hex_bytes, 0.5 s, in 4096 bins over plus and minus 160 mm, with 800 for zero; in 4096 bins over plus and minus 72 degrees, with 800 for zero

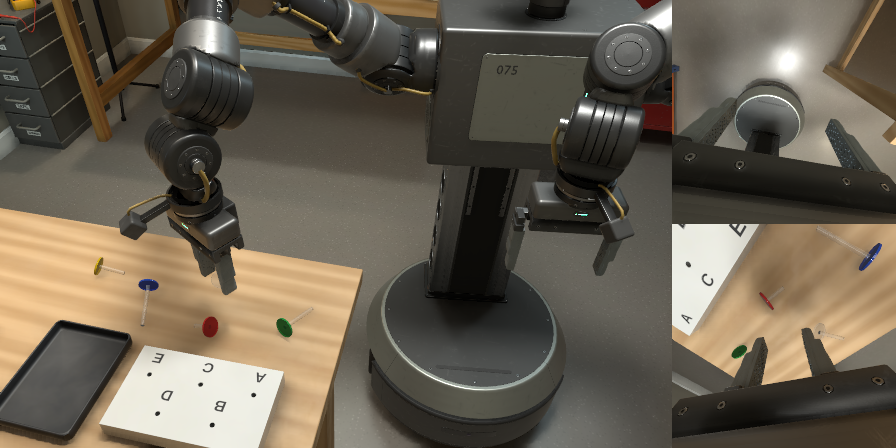R -170 575 553, 6 100 -3, -69 6 72, 43. L 304 546 551, 0 100 0, -100 0 9, 110. Camera 654, 0 65 76, 100 0 0

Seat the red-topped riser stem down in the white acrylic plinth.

9057AC7EB81E7FF33C9B1800800800800800800000
